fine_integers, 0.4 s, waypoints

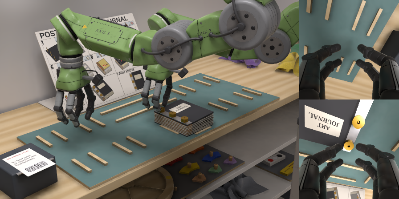R 460 52 75, 10 4 -99, -36 93 0, 27, tips 18 -22 147, 18 21 147, -18 21 146, -18 -21 147. L 481 330 110, 0 0 -100, -32 95 0, 32, tips 18 24 147, 18 -24 146, -18 -24 147, -18 24 146. Base. Camera -496 939 626, 69 -62 -38, -67 -74 -2
45977,5191,7472,-5532,29856,320,2743,1812,-2193,14672,1842,2150,14652,-1842,2143,14620,-1842,-2132,14667,48088,32989,10966,-5131,30955,-38,3247,1850,2406,14669,1842,-2441,14616,-1842,-2381,14670,-1842,2384,14641,0,0,0

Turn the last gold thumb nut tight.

46009,5313,6936,-6243,29513,352,2779,1813,-2261,14631,1842,2166,14677,-1842,2114,14569,-1842,-2119,14688,48159,32976,10927,-5152,30949,-32,3247,1849,2328,14664,1842,-2502,14699,-1842,-2347,14679,-1842,2314,14632,1,-16,-4
